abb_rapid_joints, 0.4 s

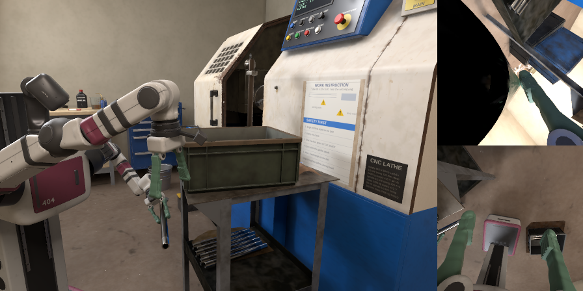R joints 113 13 9 -156 116 -160, 548 -35 926, 4 4 -100, -8 -100 -5, 100. L joints -58 62 113 -23 22 -162, 239 367 580, 70 -44 -57, 72 45 53, 29. Torso joints 454. Camera 879 -545 1151, -37 90 -21, 93 38 1
T_ROB_R: MoveAbsJ [113.1,13.3,8.7,-156.4,116.1,-159.7], vmax, fine, tool0;
T_ROB_R: g_MoveTo 100.0;
T_ROB_L: MoveAbsJ [-58.4,62.1,112.9,-23.3,22.2,-162.3], vmax, fine, tool0;
T_ROB_L: g_MoveTo 29.3;
Set_torso [454.4];

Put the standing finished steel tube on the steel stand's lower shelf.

T_ROB_R: MoveAbsJ [112.9,13.7,10.7,-156.1,117.2,-159.3], vmax, fine, tool0;
T_ROB_L: MoveAbsJ [-60.4,64.2,115.6,-17.3,20.4,-167.3], vmax, fine, tool0;
T_ROB_L: g_MoveTo 0.4;
Set_torso [406.7];
